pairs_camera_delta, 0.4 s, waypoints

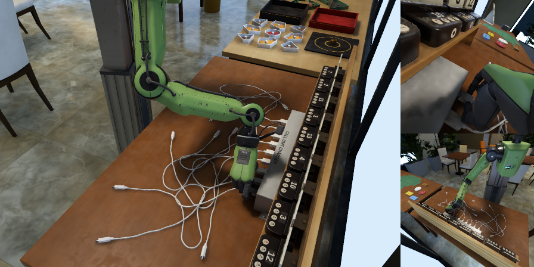R 141 168 900, 15 79 59, -39 60 -70, 5, tips 15 34 106, 18 62 109, 6 45 63, -10 43 55. Base. Camera 1536, 1 -76 -65

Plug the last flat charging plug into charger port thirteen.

position x=+10 y=+1 z=-2 rotation rx=-1.8 ry=+7.3 rz=-6.6 grip=-5 thumb thumb_x=+5 thumb_y=+16 thumb_z=-9 index index_x=+3 index_y=-19 index_z=-11 middle middle_x=+0 middle_y=-1 middle_z=+0 ring ring_x=+0 ring_y=+0 ring_z=+0 | base forward=+0 left=+0 turn_left=+0.0
